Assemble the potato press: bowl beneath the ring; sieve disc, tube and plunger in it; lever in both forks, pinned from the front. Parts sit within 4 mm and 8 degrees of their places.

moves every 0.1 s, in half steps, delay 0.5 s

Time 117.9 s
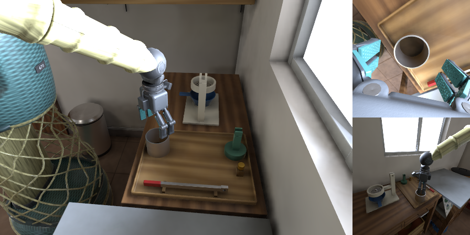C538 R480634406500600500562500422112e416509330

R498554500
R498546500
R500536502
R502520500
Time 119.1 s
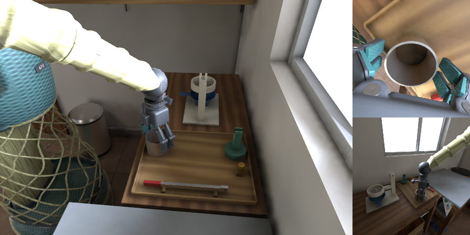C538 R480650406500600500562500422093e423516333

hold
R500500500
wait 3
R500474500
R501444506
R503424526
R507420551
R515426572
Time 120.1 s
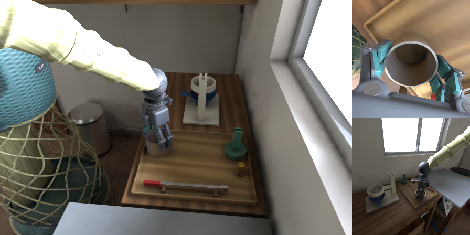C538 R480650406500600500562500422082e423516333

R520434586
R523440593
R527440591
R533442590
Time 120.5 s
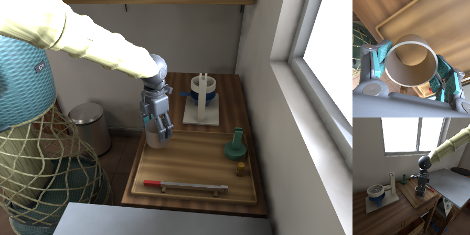C538 R481636411500600500562500422082e419509334

R538446588
R544450589e527486573
R550452587
R556456586
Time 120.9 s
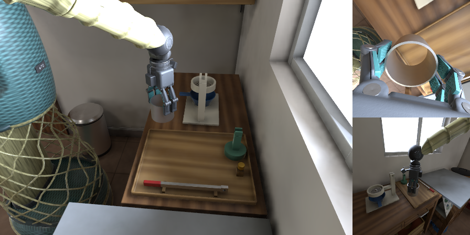C538 R486622430499600500562500422082e424504347

R562462582
R571466577
R575472574
R580484568
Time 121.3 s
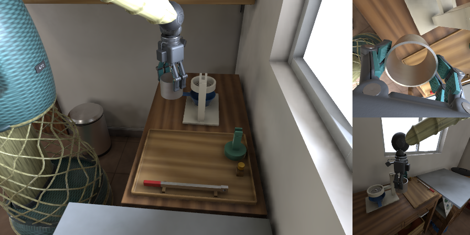C538 R496611449499600500562500422082e430501363

R581498560
R566526547
R545554533
R523560514
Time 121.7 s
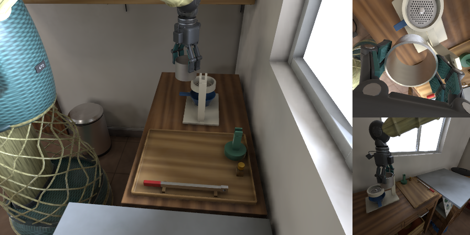C538 R511603466499600500562501422082e439505379

R508550503e511520511
R500528498
R498508500500500498500
hold
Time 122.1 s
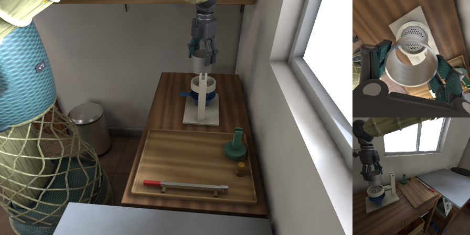C538 R525608477499600500562501422082e447516393

hold
hold
hold
hold
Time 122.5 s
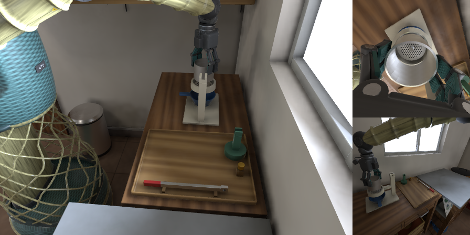C538 R526615478500600500562500422082e448518394

R498500498
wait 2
R500498500
hold
R500504500
R500512500
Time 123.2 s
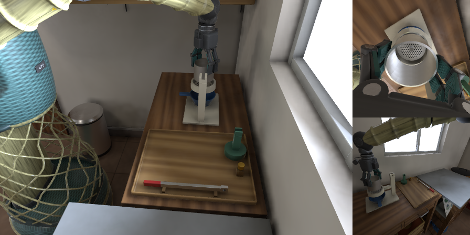C538 R526616477500600500562500422082e448518394

R498524500
R498532500
R500532500
R500526502
R500514502
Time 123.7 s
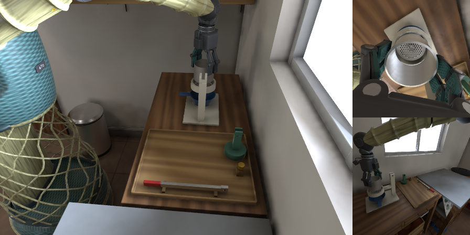C538 R526617477500600500562500422082e448519394

hold
hold
R498500500500500500520
hold
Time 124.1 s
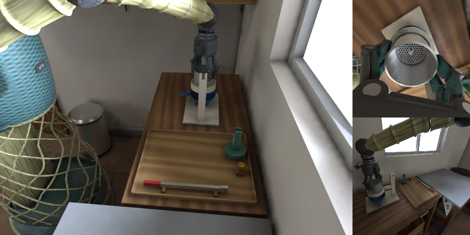C538 R526624477500600500562500422082e450522394

hold
hold
hold
hold
R500474500
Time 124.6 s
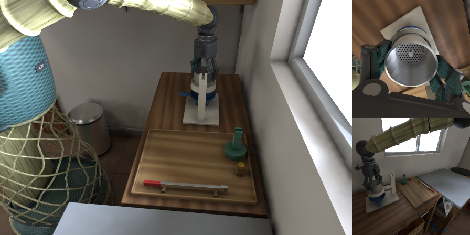C538 R526624477500600500562500422086e450523394

R500444498500498500496
R503422486500492500500
R509420471500486500495
R517428445500480500500
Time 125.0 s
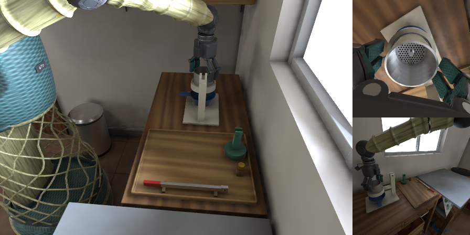C538 R526624477500600500562500422102e450523394

R524440422500478500495e483482448
R529454408500478502500e486492442
R532466403500476502495e488502439
R532480401500474500500
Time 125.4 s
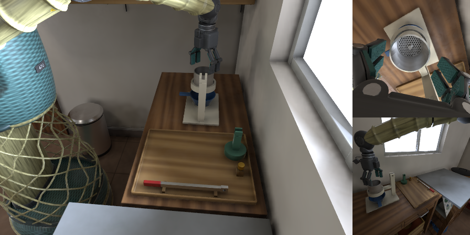C538 R527610474500600500567500425095e447517391

R530492398500474500495
R530506398498474500500
R532520401498474500495
R532532403500474500500
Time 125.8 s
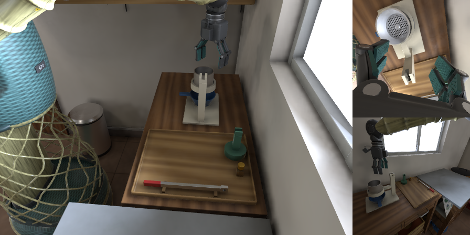C538 R532599455500600500579500438085e444515378

R529540404500474500495
R527548408500476500500
R527554414500476500495
R524560420498478500500
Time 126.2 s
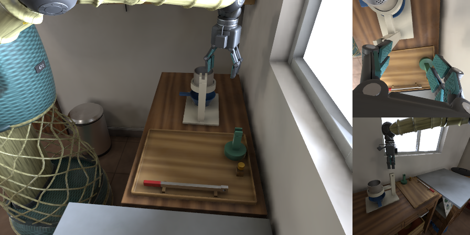C538 R539600433500600500589500455075e443520365

R523560428498480500500
R518548443500484498500e502528480
R512536461500488498500
R504516482
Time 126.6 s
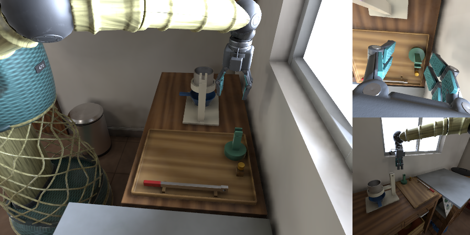C538 R545610413500600501596500473065e443529355

hold
hold
R500498500
R500502500500500500483
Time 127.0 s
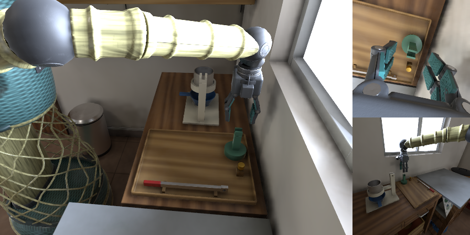C538 R549621400500600501599500485065e443536350

R500524502
R500546502500498500478
R500556502
R498554502
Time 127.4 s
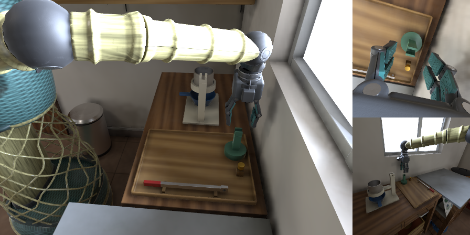C538 R549622399500600500599500486065e443537350

R498548502
R500538502
R500520500
hold
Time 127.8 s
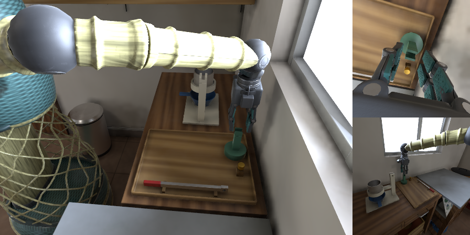C538 R550630400500600500599500487041e444541350

hold
R500498502500500500460
R500500502500500500460
R500500502500500500462
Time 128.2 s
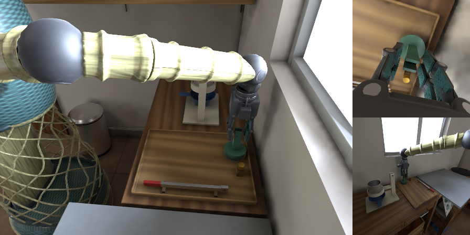C538 R549638400500600500599500487041e446545350

hold
hold
hold
hold
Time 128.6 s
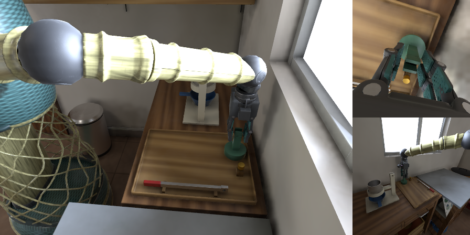C538 R549638400500600500599500487023e446545350

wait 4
R500500502
hold
hold
R500472502500502500500
R500440504500508500500
R497408512500522500500
R492392521498534500500
R488390537498540500500
R485398551500542500500
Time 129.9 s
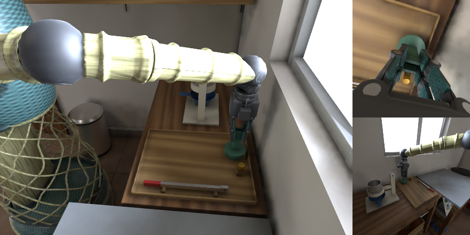C538 R549637400500600500599500486024e445544350

R482404561500540500500e489436535
R479408568500540500500
R477414574500542500500
R476420580500542500500
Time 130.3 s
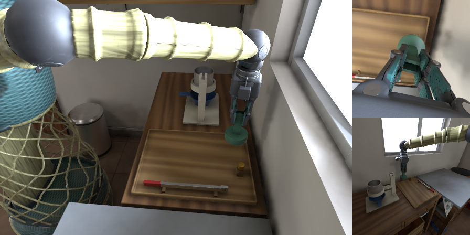C538 R548616405500600500593500464024e443532352

R476428584500542500500
R473434588500546500500
R471442596500548500500
R468454599500546500500
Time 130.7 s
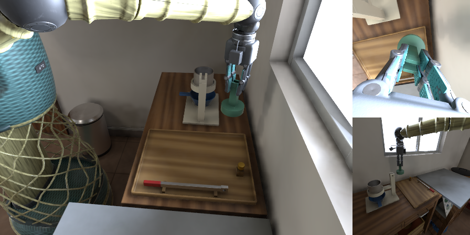C538 R544596419500600500578500437024e440519360

R468470603500546500500e493460570
R468484605500548500500e495464574
R466498605500546500500e497474574
R468512603500544500500
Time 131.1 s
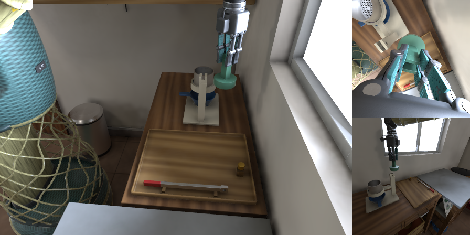C538 R538582438500600500552500415024e439509372

R471528592500540500500
R476540576500536500500
R486546545500528500500
R494544518500518500500
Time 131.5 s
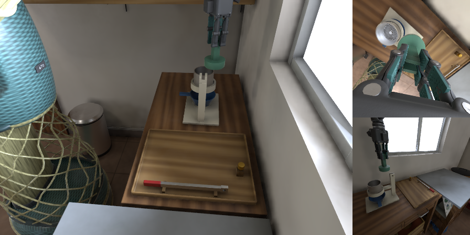C538 R531579461500600500520500402024e438502387

R498526502
R498508500500502500500
hold
hold
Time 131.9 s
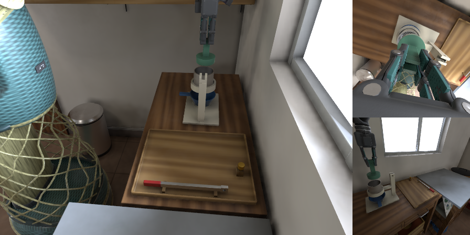C538 R526587477500600500493500400024e439501399

R502508498
R502518498500502500500
R500526500
R500530502
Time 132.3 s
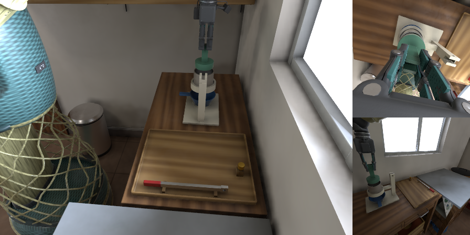C538 R526591478500600500489500401024e439502400

R500542502
R500552500e512516505
R500558500e512518505
R500554502e512520503
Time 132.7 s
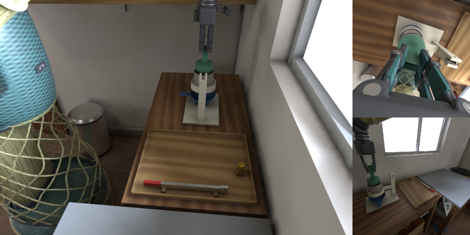C538 R526595477499600500488500401024e440504400

R498544500e510518503
R498528500
R498510500
hold
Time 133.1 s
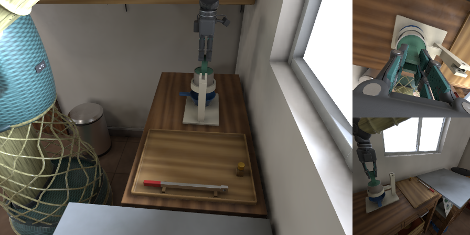C538 R526606478499600500488500401024e443508401

hold
R500500500500500500518
hold
hold
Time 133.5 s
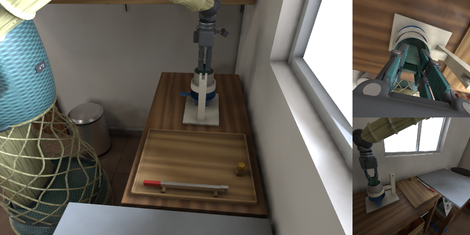C538 R526613478500600500488500401024e444511401

hold
hold
hold
R500470500
